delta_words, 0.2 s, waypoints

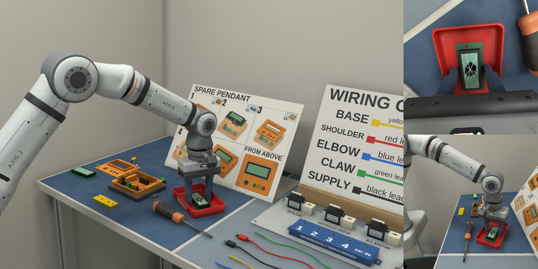R 4 546 1047, 0 100 0, -90 0 -44, 48. Camera 566, 1 32 95, 100 -2 0

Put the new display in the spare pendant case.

R left 1 up 22 tipaway 0
